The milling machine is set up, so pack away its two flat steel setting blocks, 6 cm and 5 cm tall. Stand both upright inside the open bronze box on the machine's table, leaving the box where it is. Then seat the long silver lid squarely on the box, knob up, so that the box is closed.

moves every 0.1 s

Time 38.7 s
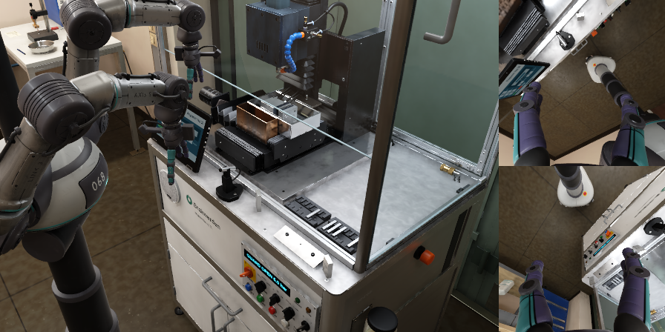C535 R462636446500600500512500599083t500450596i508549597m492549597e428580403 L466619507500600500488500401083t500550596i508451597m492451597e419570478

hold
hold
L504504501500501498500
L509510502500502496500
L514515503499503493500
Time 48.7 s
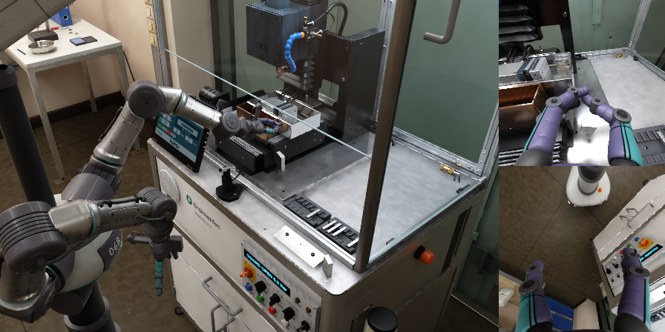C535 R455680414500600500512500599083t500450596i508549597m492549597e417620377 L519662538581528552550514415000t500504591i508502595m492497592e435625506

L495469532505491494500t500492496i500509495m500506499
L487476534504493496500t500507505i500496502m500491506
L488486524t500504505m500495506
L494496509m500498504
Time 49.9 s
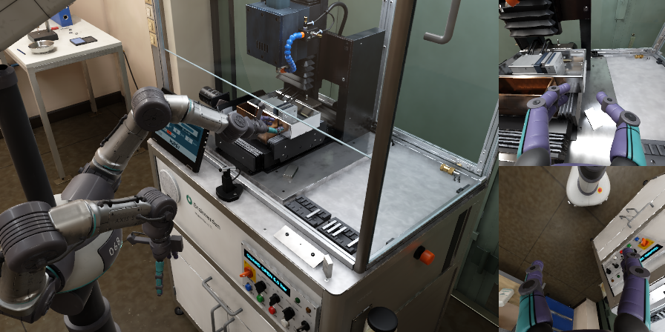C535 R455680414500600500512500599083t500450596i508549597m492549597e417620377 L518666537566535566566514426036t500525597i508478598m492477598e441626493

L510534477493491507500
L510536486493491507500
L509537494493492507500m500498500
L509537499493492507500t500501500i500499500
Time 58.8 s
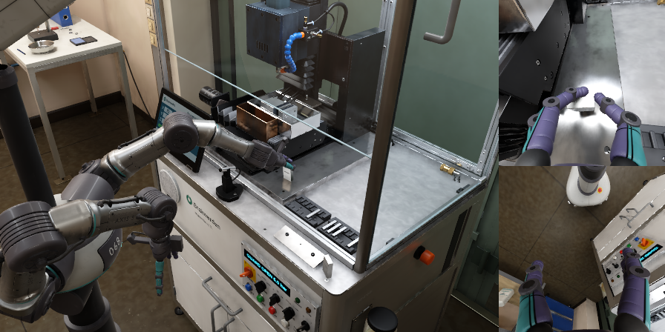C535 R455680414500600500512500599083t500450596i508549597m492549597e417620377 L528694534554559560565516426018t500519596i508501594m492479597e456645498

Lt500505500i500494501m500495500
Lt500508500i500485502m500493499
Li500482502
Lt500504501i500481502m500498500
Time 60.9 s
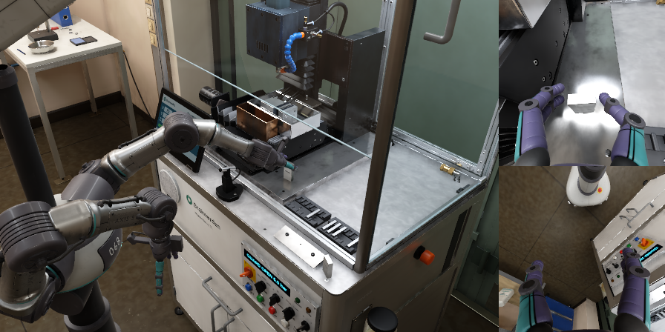C535 R455680414500600500512500599083t500450596i508549597m492549597e417620377 L529695535555560558565514425038t500525596i508476597m492475597e456646500

Lt500497500i500503500m500504500
Lt500495500i500505500m500505500
Lt500495500i500505500m500505500
Lt500495500i500505500m500505500
Lt500495500i500505500m500505500
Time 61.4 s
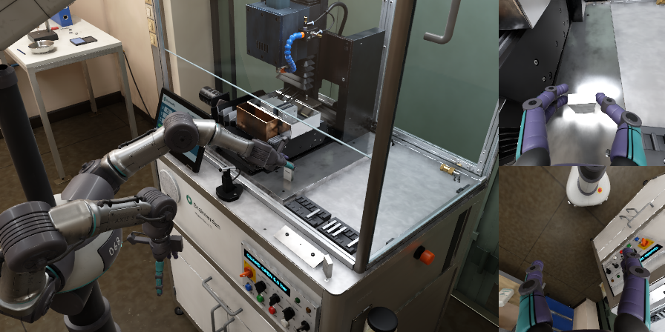C535 R455680414500600500512500599083t500450596i508549597m492549597e417620377 L529695536555560558565514425028t500520596i508481597m492481597e456646500

Lt500501500i500505500m500505500
Lt500501500i500505500m500501500
Li500505500
Li500505500
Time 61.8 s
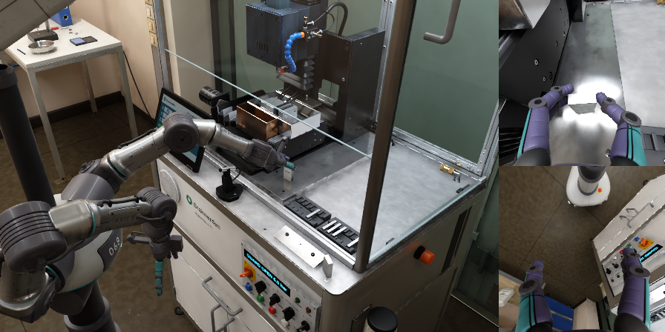C535 R455680414500600500512500599083t500450596i508549597m492549597e417620377 L529695536555560558565514425026t500521596i508487597m492482597e456646500

Li500505500
Li500505500
Li500505500
Li500505500
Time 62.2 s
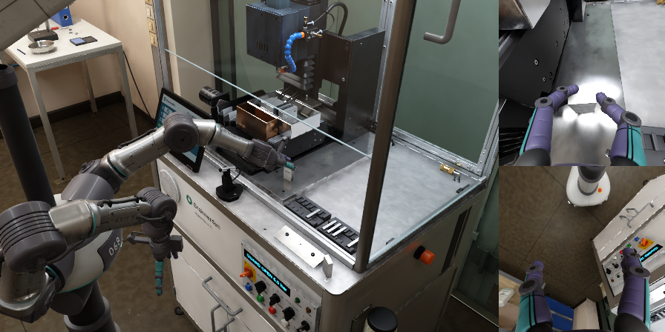C535 R455680414500600500512500599083t500450596i508549597m492549597e417620377 L529695536555560558565514425023t500521596i508492597m492481597e456646500

Li500506500
Lt500499500
Lt500493499i500504498m500506499
Lt500488497i500506496m500509498
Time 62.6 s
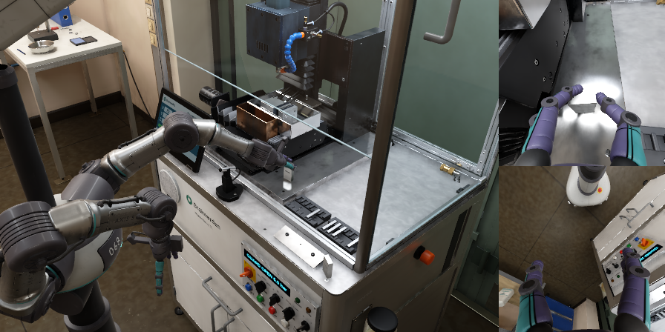C535 R455680414500600500512500599083t500450596i508549597m492549597e417620377 L529695536555560558565514425020t500520596i508496597m492482597e456646500

Lt500486496i500508495m500511497
Lt500488496i500506497
Lt500487495m500514495
Li500503499
Li500502500
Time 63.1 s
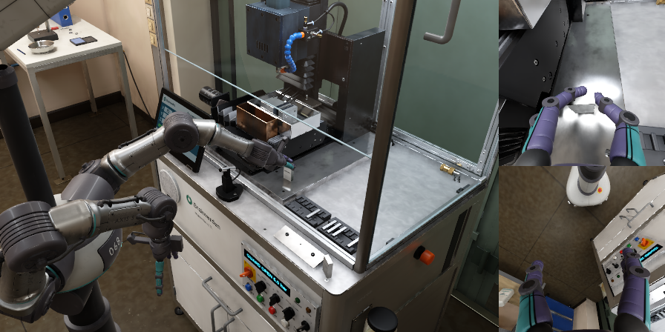C535 R455680414500600500512500599083t500450596i508549597m492549597e417620377 L529695535555560558565514425015t500517596i508500595m492482597e456646500

Lt500488496
L499493499
L497481497
L494471496500500499500
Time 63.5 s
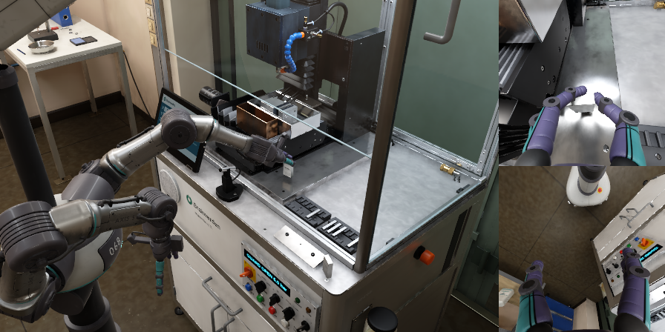C535 R455680414500600500512500599083t500450596i508549597m492549597e417620377 L528690535555560558565513425015t500517596i508500595m492482597e454644500

L491466497502501496500
L488466499506503493500t500486495m500517495
L485468502510504489500t500484494i500504498m500518494e486475472
L483470505510505488500t500483493i500505498m500519493
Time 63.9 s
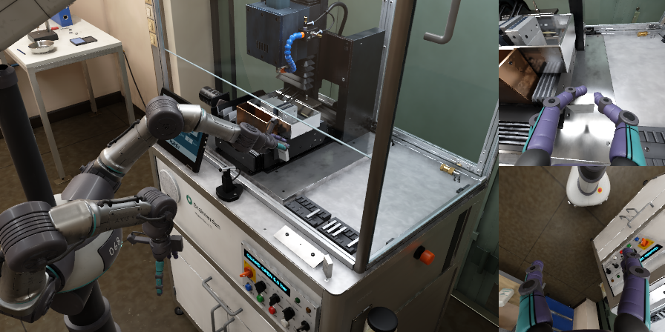C535 R455680414500600500512500599083t500450596i508549597m492549597e417620377 L522675535565545561563513423014t500517596i508500595m492481597e448633494

L482473507509504489500m500520493
L486473510509504490500i500504498m500520492
L494466515508505491500i500503498
L498462521507504492500
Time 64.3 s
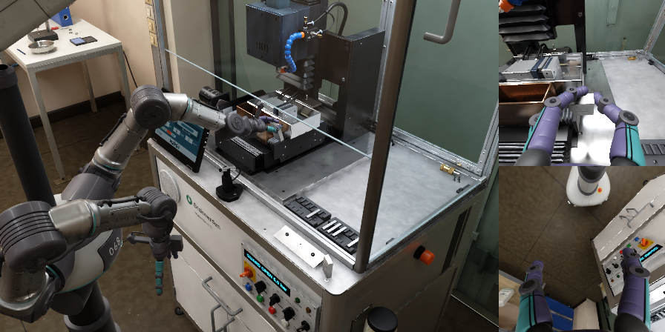C535 R455680414500600500512500599083t500450596i508549597m492549597e417620377 L518661541575528561559514421014t500516595i508501595m492481597e440626495

L494468528506503494500i500502499m500521492
L486477533504502497500
L477488535
L472497535
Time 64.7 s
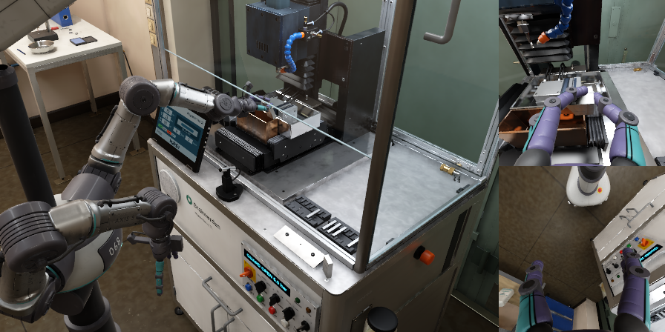C535 R455680414500600500512500599083t500450596i508549597m492549597e417620377 L512653554577522560558515420014t500516595i508501595m492481597e432624507

L470501534
L471500534i500501500e474503526
L473499533500501499500e484501512
L476499528e494498501
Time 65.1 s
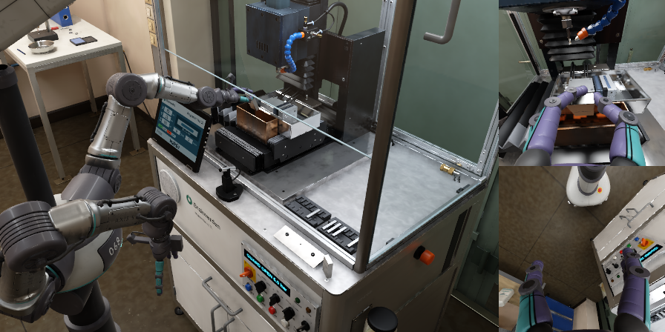C535 R455680414500600500512500599083t500450596i508549597m492549597e417620377 L498653571578521559557515419014t500516595i508501596m492481597e422624517

L485500517500500501500e498498499
L493500507e500499499
hold
hold
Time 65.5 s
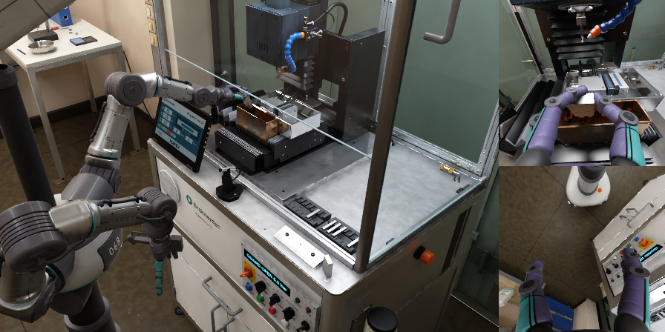C535 R455680414500600500512500599083t500450596i508549597m492549597e417620377 L496653574578522559557515419014t500516595i508501596m492481597e421624517

hold
hold
hold
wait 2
Li500500499m500521491
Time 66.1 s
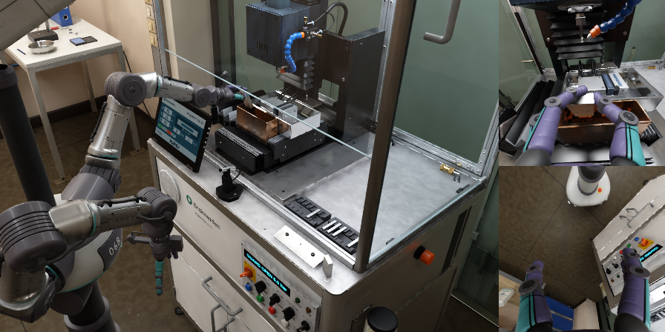C535 R455680414500600500512500599083t500450596i508549597m492549597e417620377 L496653574578522559557515419014t500516595i508501596m492481597e421624517

L500498500
hold
Li500500501
hold
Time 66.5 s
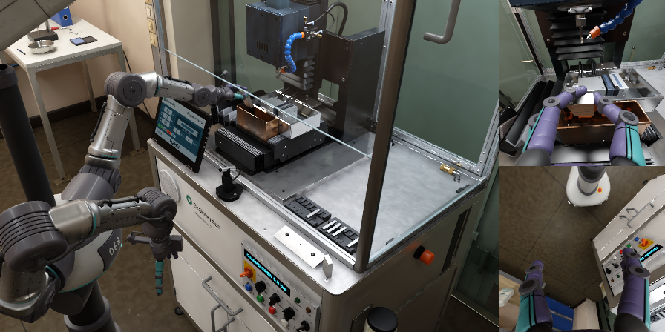C535 R455680414500600500512500599083t500450596i508549597m492549597e417620377 L496653574578522559557515419014t500516595i508500596m492481597e421624517

hold
L502505501498500503500
L506512504494500508500
L508516506491499511500
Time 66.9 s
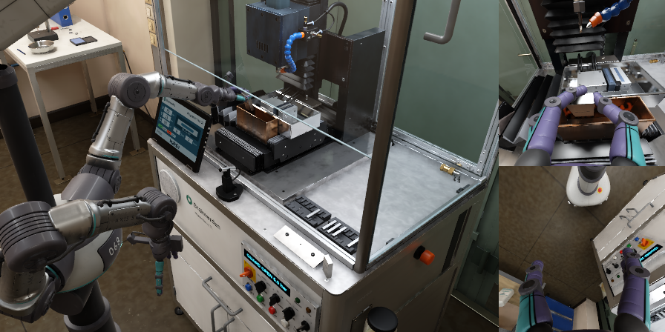C535 R455680414500600500512500599083t500450596i508549597m492549597e417620377 L498657575575531558556515419014t500516595i508500596m492481597e423625518

L508517506491499512500
L507516505492500510500
L506516505493500508500
L505515504495500507500
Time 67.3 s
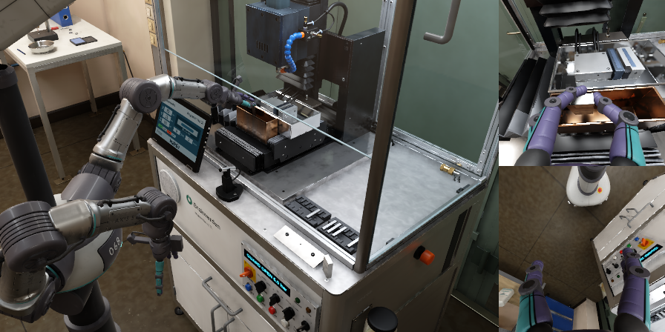C535 R455680414500600500512500599083t500450596i508549597m492549597e417620377 L501665577569549553554514417014t500516595i508500596m492481597e429630520

L503514503496500505500
L502512502497500503500
L502512501498500502500
L502508501499500502500
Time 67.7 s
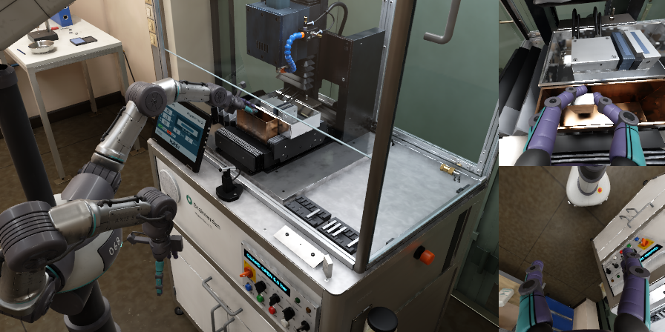C535 R455680414500600500512500599083t500450596i508549597m492549597e417620377 L502671578566554551554513417014t500516595i508500596m492481597e432633521

L501504501
L500501500
hold
hold
Lt500489496m500515495
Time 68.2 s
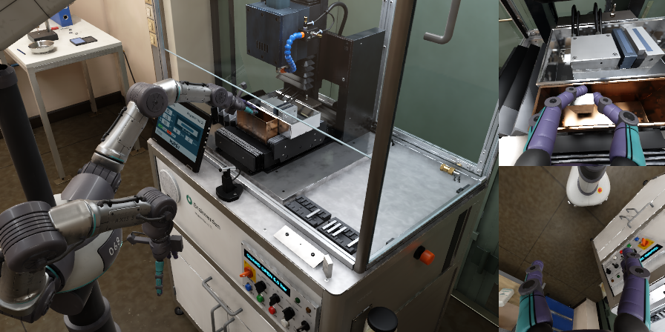C535 R455680414500600500512500599083t500450596i508549597m492549597e417620377 L502671578566555551554513417014t500516595i508500596m492481597e433634522

Lt500497499m500504499
Lt500501500m500499500
Li500499500
Lt500501500i500498500
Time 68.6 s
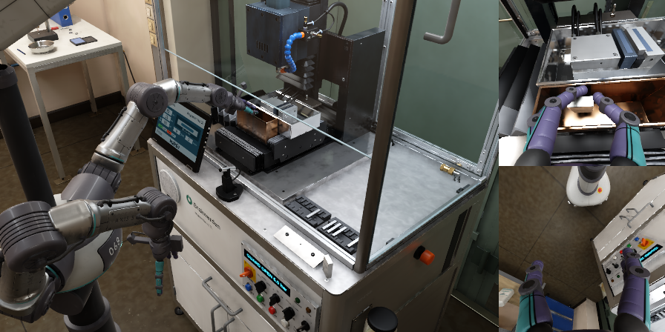C535 R455680414500600500512500599083t500450596i508549597m492549597e417620377 L502671578566555551554513417017t500518596i508500596m492479597e433634522

Lt500501500i500497500m500499500
Lt500504500i500495500m500497500
Lt500509500i500488501m500493500
Lt500512500i500483501
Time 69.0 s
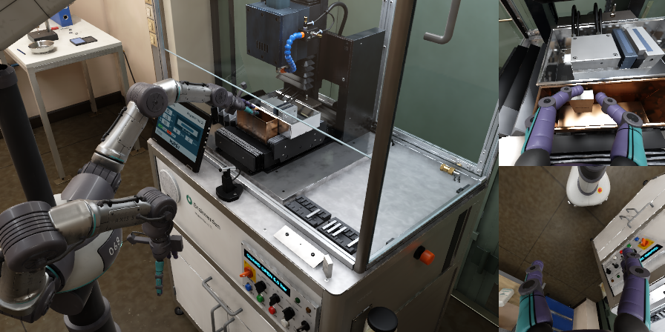C535 R455680414500600500512500599083t500450596i508549597m492549597e417620377 L502671579566555551554513417027t500523596i508494595m492475597e433634522

Lt500512500i500478501m500496500
Lt500509500i500476500m500499500
L500501500i500479499m500502499
Lt500499500i500491500m500502500
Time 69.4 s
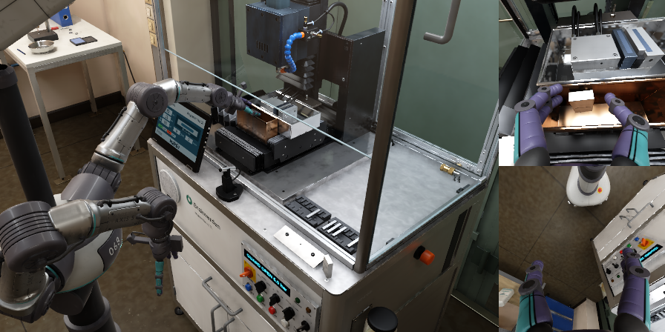C535 R455680414500600500512500599083t500450596i508549597m492549597e417620377 L502671578566555551554513417047t500532596i508471595m492474597e433634522

Lt500495500i500501501m500503500
Lt500494500i500505501
Lt500497500i500503501m500501500
Lt500492499i500507500m500507499
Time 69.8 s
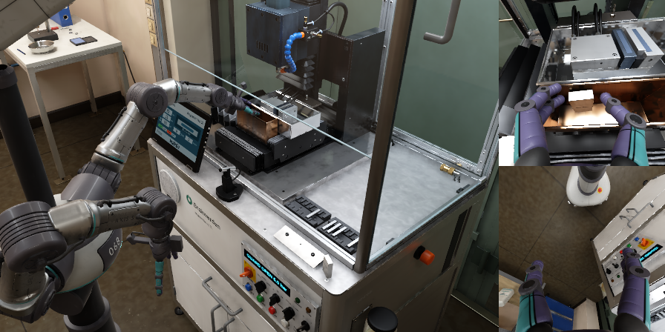C535 R455680414500600500512500599083t500450596i508549597m492549597e417620377 L502671578566555551554513417041t500526596i508472596m492476597e433634522

Lt500485497i500513499m500512498
Lt500482495i500516498m500514497
Lt500489497i500511498e504500497
Lt500498500i500504500m500507499
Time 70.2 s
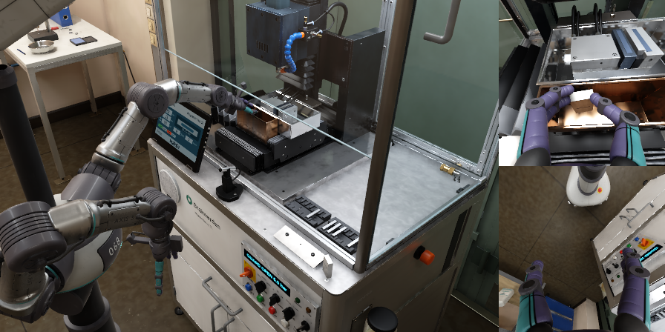C535 R455680414500600500512500599083t500450596i508549597m492549597e417620377 L502671578566555551554513417019t500514594i508486595m492483596e433634521

Lt500505502i500495502m500502501e506500494
hold
Le507500494
L499497498501500498500t500502501i500499500m500501500
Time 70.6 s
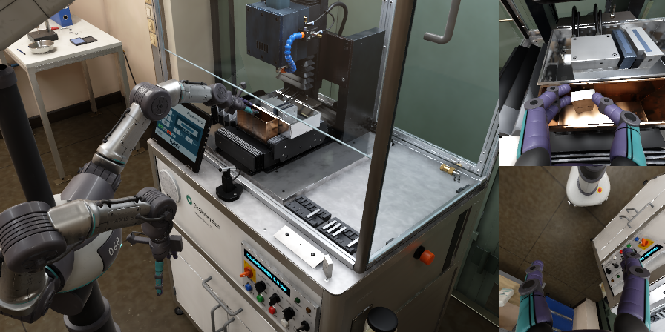C535 R455680414500600500512500599083t500450596i508549597m492549597e417620377 L502671578566554551554513417023t500517595i508482597m492484597e436633518

L494487494503499495500t500499499i500503499m500500499
L488482484504499493500t500499499i500503499m500499499
L484488468504500493500t500502500i500498500m500496500
L488495456504501494500t500508501i500493500m500492500
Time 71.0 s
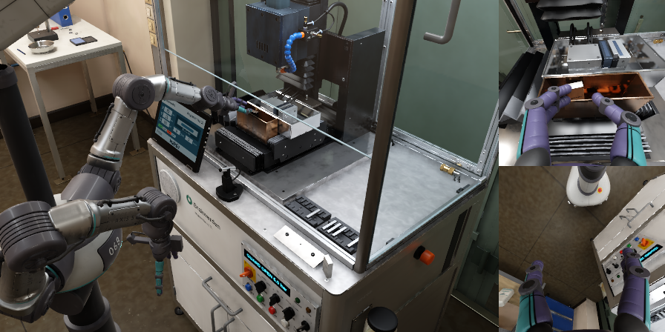C535 R455680414500600500512500599083t500450596i508549597m492549597e417620377 L497665568571545555556512418024t500518595i508483596m492482596e426625516

L496499452503502496500t500511502i500489501m500490501
L505501451502503498500t500511501i500489500m500489500
L513503452501505500500i500492500
L517504453500506502500t500504500
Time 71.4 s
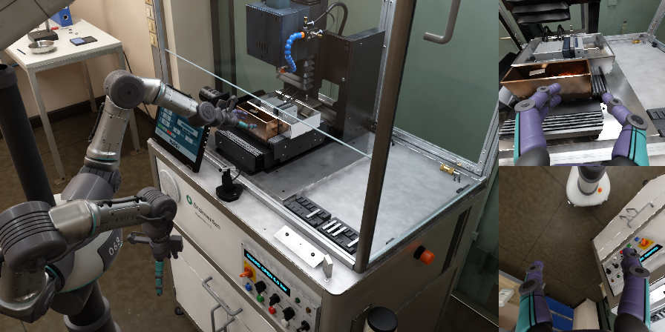C535 R455680414500600500512500599083t500450596i508549597m492549597e417620377 L500666546575541552551513415047t500529596i508471596m492471597e423620507

L518504454499506502500t500502500m500498500
L519504454499506501500
L519504454499506501500t500501500
L519504454500506501500
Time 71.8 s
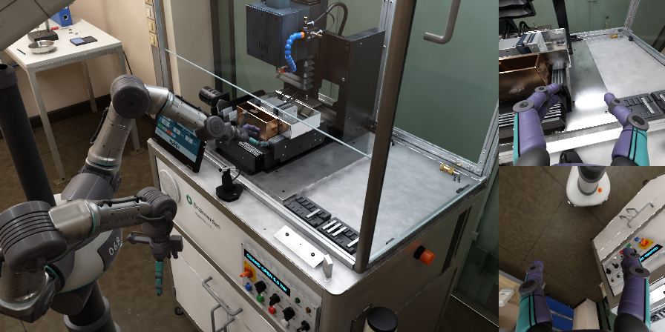C535 R455680414500600500512500599083t500450596i508549597m492549597e417620377 L508668526578544544543514411049t500531596i508470596m492470597e429619495

L519504454500506501500
L518503453500506502500
L518503453499506502500
L519504454499506501500
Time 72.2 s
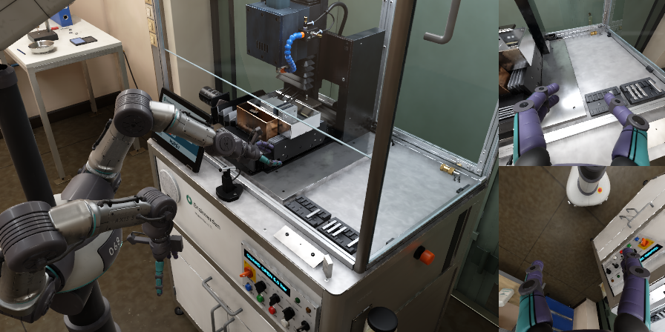C535 R455680414500600500512500599083t500450596i508549597m492549597e417620377 L516670504581546537534514407050t500531596i508470596m492470597e435621479

L519504455500506501500
L516503460500505501500
L510502473500504501500
L506501484500503500500
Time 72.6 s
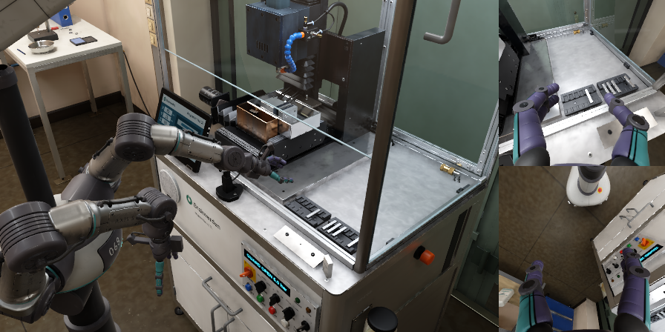C535 R455680414500600500512500599083t500450596i508549597m492549597e417620377 L522672489583547531528515405050t500531596i508470596m492470597e438628463

L506500487500502500500
L508500486500503498500e503499508
L506501486500502500500e503488530
L502501489499500502500e503491525
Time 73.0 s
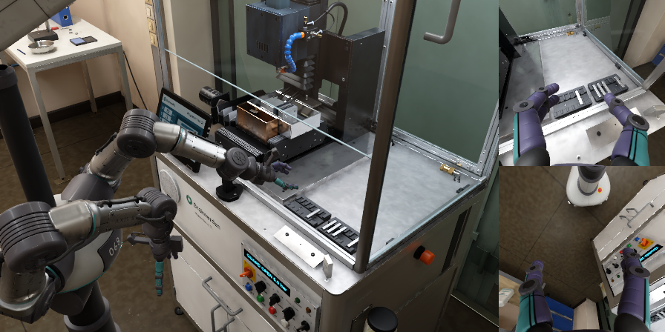C535 R455680414500600500512500599083t500450596i508549597m492549597e417620377 L525672483583547529525514404050t500531596i508470596m492470597e439628467

L506501480500502502500e506500514
L514503465500505501500e512508507
L518504456500506501500e516514501
L519504454500506501500e518519496
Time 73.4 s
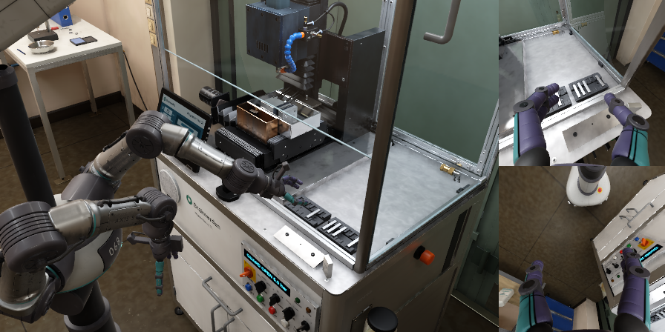C535 R455680414500600500512500599083t500450596i508549597m492549597e417620377 L531673467584549523518515403050t500531596i508470596m492470597e444630470

L518505454500506501500e519524493
L518508454500507502500e519529491
L515517460499507502500
L511530469499508501500
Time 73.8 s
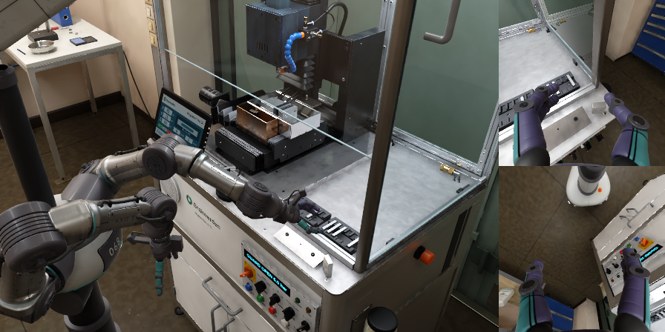C535 R455680414500600500512500599083t500450596i508549597m492549597e417620377 L538680449585551514508514401050t500531596i508470596m492470597e452643466

L506539479500509501500
L502542486500508501500
L501535492499506501500
L500519496
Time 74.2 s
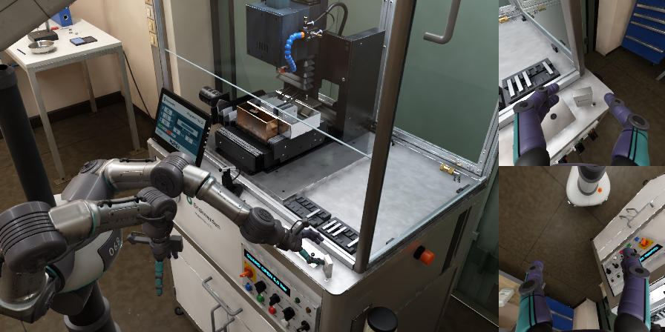C535 R455680414500600500512500599083t500450596i508549597m492549597e417620377 L539696443585553505497514401050t500531596i508470596m492470597e456653463

L500507499500501501500
hold
hold
hold
L499499500
